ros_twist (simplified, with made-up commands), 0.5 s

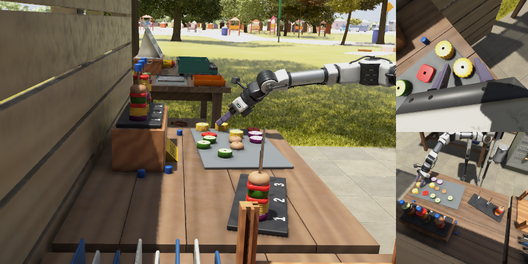R 746 -590 46, 51 -48 -71, -68 -73 1, 56. Base. Camera 1359 780 403, -34 -90 -26, -94 34 3

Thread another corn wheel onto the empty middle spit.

twist: {linear: {x: 0.000, y: 0.000, z: -0.024}, angular: {x: 0.00, y: 0.00, z: 0.00}}
gripper: {position: 0.056}
cmd_vel: {linear: {x: 0.000, y: 0.000}, angular: {z: 0.000}}
